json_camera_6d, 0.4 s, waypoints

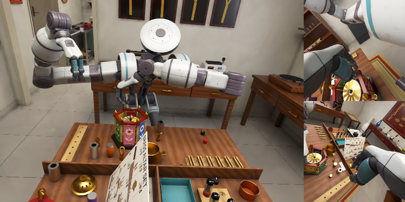R -351 -117 895, -8 89 44, 59 40 -70, 24, tips 21 35 153, 30 80 155, 6 81 154. L -155 3 1124, -8 89 44, 100 7 4, 2, tips 22 -45 153, 30 -69 155, 5 -65 155. Base. Camera 1475, 8 -89 -44
{"right": {"position": [-0.351, -0.117, 0.895], "rotation": [0.806, -0.202, 0.556, 0.586, 0.403, -0.703], "gripper": 0.024, "thumb": [0.021, 0.035, 0.153], "index": [0.030, 0.080, 0.155], "middle": [0.006, 0.081, 0.154]}, "left": {"position": [-0.155, 0.003, 1.124], "rotation": [-0.005, -0.445, 0.895, 0.997, 0.070, 0.040], "gripper": 0.002, "thumb": [0.022, -0.045, 0.153], "index": [0.030, -0.069, 0.155], "middle": [0.005, -0.065, 0.155]}, "base": [0.000, 0.000, 0.000]}

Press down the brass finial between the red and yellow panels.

{"right": {"position": [-0.350, -0.117, 0.895], "rotation": [0.806, -0.202, 0.556, 0.586, 0.403, -0.703], "gripper": 0.024, "thumb": [0.022, 0.035, 0.153], "index": [0.030, 0.080, 0.154], "middle": [0.006, 0.081, 0.154]}, "left": {"position": [-0.155, 0.009, 1.128], "rotation": [-0.005, -0.445, 0.895, 0.997, 0.071, 0.041], "gripper": 0.000, "thumb": [0.021, -0.050, 0.153], "index": [0.030, -0.064, 0.155], "middle": [0.005, -0.064, 0.155]}, "base": [0.000, 0.000, 0.000]}
